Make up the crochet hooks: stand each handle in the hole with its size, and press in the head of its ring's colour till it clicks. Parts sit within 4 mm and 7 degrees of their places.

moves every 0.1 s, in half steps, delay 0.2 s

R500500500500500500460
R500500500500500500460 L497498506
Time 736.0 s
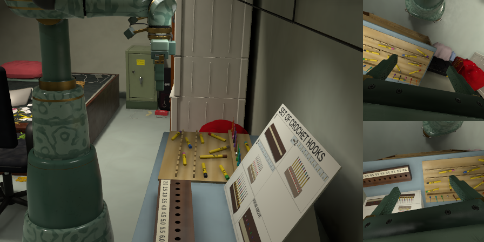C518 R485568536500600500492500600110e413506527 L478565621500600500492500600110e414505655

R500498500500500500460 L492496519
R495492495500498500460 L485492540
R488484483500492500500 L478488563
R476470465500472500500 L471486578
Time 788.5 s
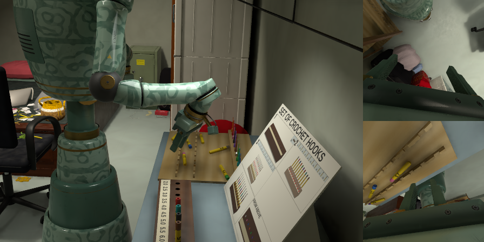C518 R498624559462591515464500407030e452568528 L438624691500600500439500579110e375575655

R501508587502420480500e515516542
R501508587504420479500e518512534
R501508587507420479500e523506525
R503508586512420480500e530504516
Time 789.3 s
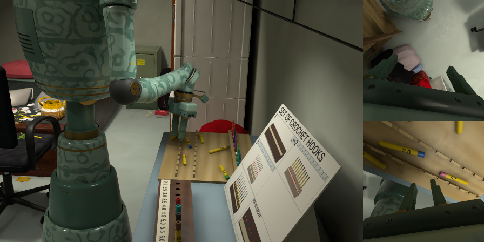C518 R499628596492599491572500430030e464572542 L438624691500600500439500579110e375575655

R502512613514454496500e538504566
R501508589508474497500
R499504557504490500500
R500502530504496500500
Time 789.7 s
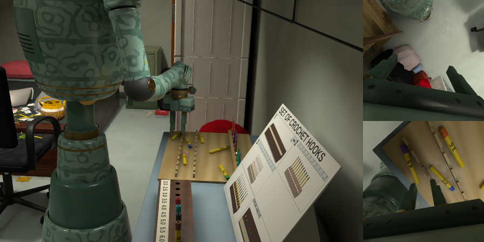C518 R500631619500600498594500465030e472573555 L438624691500600500439500579110e375575655

R499502512
R500500504
hold
hold
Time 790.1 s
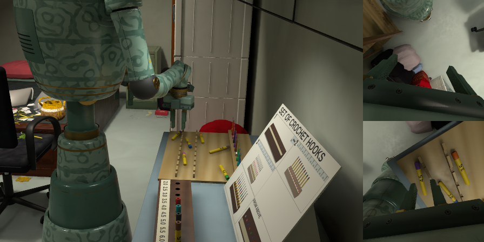C518 R500632625500600500595500469030e473573558 L438624691500600500439500579110e375575655

R500508500500500500470
R498518500
R500524500
R500524500
R500520498
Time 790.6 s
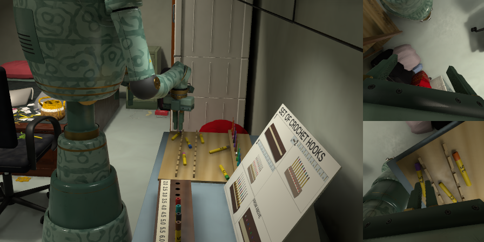C518 R499634626500600500595500469000e473573559 L438624691500600500439500579110e375575655

R498516498
hold
hold
R492504503
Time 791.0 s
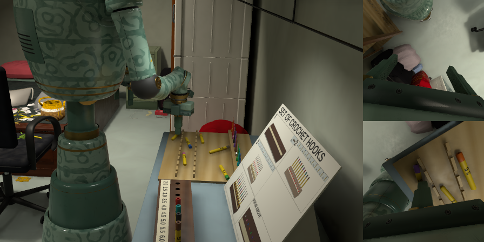C518 R500638625500600500595500469000e474573559 L438624691500600500439500579110e375575655

R483504506
R475504509500500502500
R475502509
R477504509
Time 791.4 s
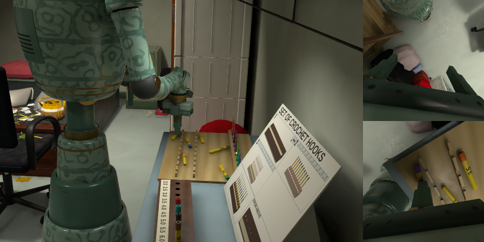C518 R498638626500600500595500469000e473573559 L438624691500600500439500579110e375575655

R479504509
R485504506
R494500503
R501490506
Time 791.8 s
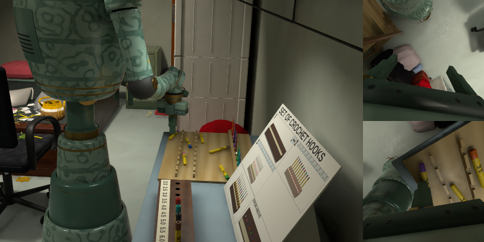C518 R493638628500600500595500469000e470573560 L438624691500600500439500579110e375575655

R507478511500500500530
R515478524e501498528
R522488536
R520496536
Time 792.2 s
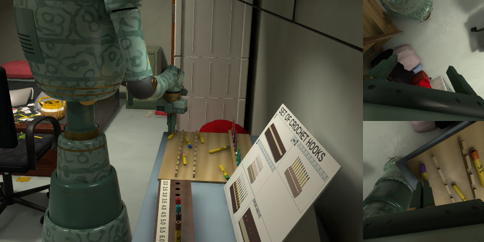C518 R494635629500600500595500469030e471573562 L438624691500600500439500579110e375575655

R517496526
R508496513
R502498504
hold
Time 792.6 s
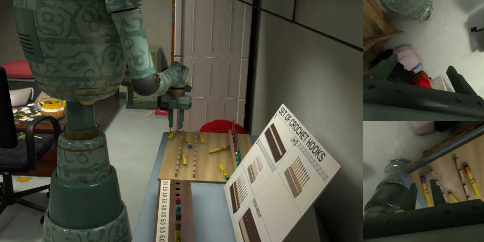C518 R498634636500600499595500469030e473572569 L438624691500600500439500579110e375575655

hold
hold
hold
hold
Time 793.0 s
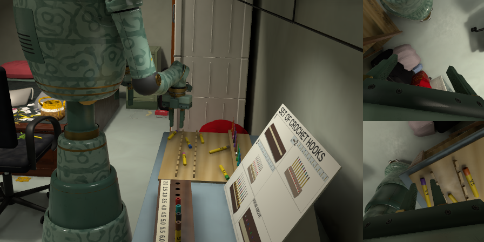C518 R498634636500600500595500469030e473572569 L438624691500600500439500579110e375575655

hold
hold
hold
hold
